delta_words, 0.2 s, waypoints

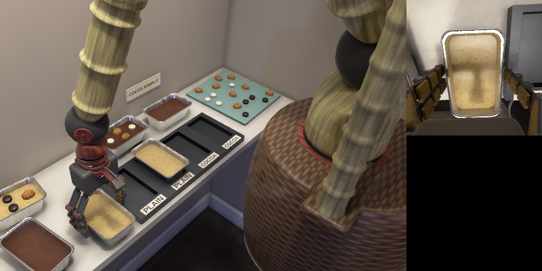R -191 752 592, 0 100 0, 64 0 77, 104. Base. Camera 796, 4 64 77, 100 -7 0

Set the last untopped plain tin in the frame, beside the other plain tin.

R down 6 tipaway 0 B500500500
